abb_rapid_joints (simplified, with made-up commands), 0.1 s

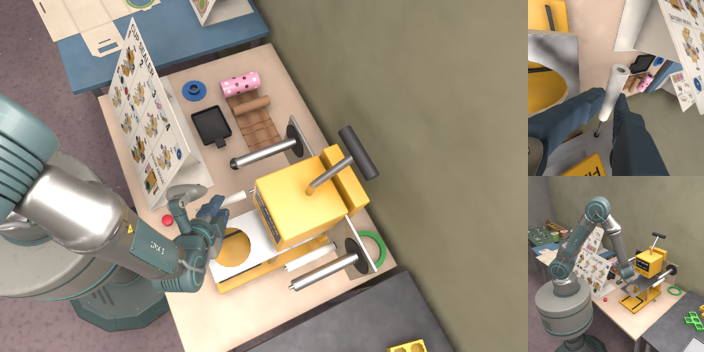R joints 60 30 133 -111 -52 80, 372 -221 951, 59 45 -67, 14 76 64, 19. Torso joints 210. Base. Camera 265 -456 1763, 27 26 -93, 80 -59 7
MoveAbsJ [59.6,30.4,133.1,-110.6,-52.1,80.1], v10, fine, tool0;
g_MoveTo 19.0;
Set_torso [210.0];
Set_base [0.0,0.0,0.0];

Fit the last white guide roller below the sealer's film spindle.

MoveAbsJ [58.5,30.9,131.9,-110.1,-52.0,81.0], v60, fine, tool0;
g_MoveTo 14.0;
Set_base [0.1,-0.1,0.0];
